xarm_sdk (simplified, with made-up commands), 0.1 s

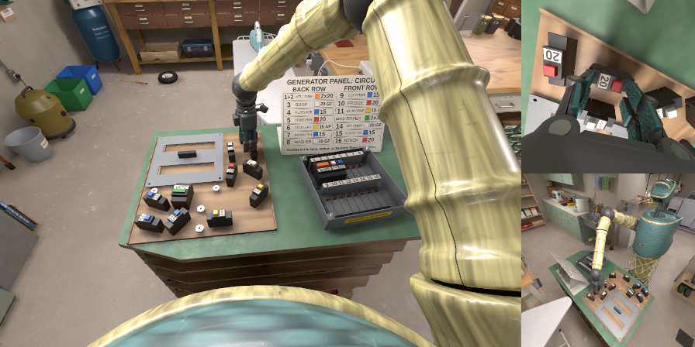R 840 34 959, -1 0 -100, -97 -25 1, 54. Base. Head -1 48. Camera 129 -2 1566, 67 -1 -74, -2 -100 0
arm.set_servo_cartesian([839.7, 33.6, 958.9, 179.7, 0.1, -75.7])
arm.set_gripper_position(412)
base.move(0.0, 0.0, 0.0)
head.move(-1.1, 48.0)

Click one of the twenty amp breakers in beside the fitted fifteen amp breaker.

arm.set_servo_cartesian([840.0, 34.4, 958.5, 179.7, 0.1, -75.7])
arm.set_gripper_position(237)
